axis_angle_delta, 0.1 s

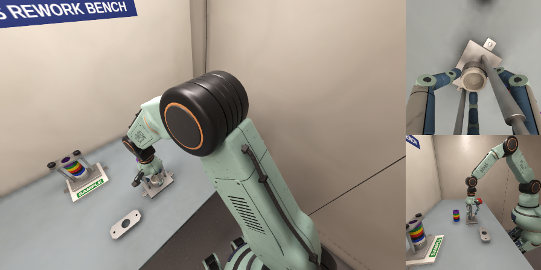R 439 226 911, 0 0 -100, 95 32 0, 53, tips 0 -34 147, 30 17 146, -30 18 146. Base. Camera 47 175 1515, 64 -31 -70, -43 -90 0

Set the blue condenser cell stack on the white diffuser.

position: 1.2 0.3 2.2; gripper: 6.4; thumb: 0.0 -0.6 0.0; index: 0.5 0.3 0.0; middle: -0.5 0.3 0.0
base: 0.0 0.0 0.0
